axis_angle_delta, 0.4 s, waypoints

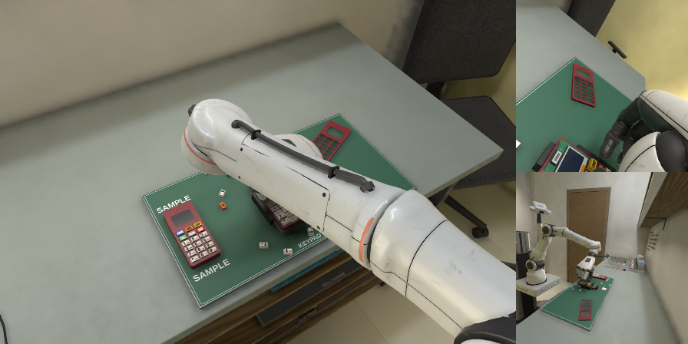R 634 -47 44, -1 -7 -100, 1 -100 7, 5, tips 24 48 155, 26 85 157, 9 63 100, -14 57 89, -30 55 81. Base. Camera 262 267 688, 53 -35 -77, -50 -86 5

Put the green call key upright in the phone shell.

position: 3.3 1.7 0.4; rotation: -0.06 0.12 0.99 23.9; gripper: 0.4; thumb: -0.1 0.0 0.0; index: 0.0 0.0 0.0; middle: 0.0 0.0 0.5; ring: 0.0 0.0 0.4; little: 0.1 0.0 0.3
base: -0.1 0.0 0.0
